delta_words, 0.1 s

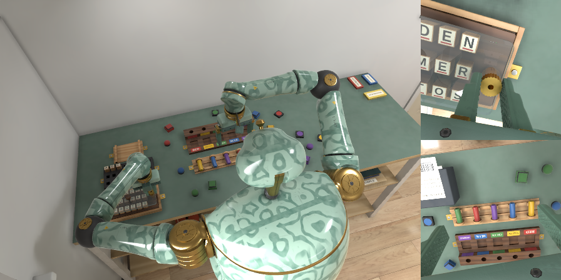R 37 820 682, 0 100 0, -94 0 -35, 110. L -323 1073 607, 0 100 0, 96 0 28, 24. Base. Camera 1140, -5 77 63, 100 6 0

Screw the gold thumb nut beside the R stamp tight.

R right 0 L right 0 open 16 B500500500
